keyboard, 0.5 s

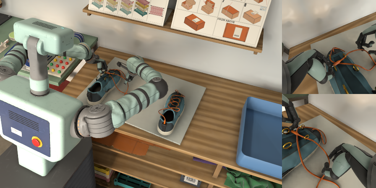R -29 1074 1187, -39 90 -19, 35 33 87, 6, tips 15 26 90, 15 53 92, 5 36 61. L -155 1057 1247, 37 85 -37, -40 -22 -89, 0, tips 15 -32 90, 16 -43 92, 5 -37 53. Base. Camera 1123, 4 70 72, 100 -5 0

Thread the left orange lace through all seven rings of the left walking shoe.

R> a4 r25 w3 q1 x1 thumb 0 1 0 index 0 -1 0 middle 0 0 1 L> r2
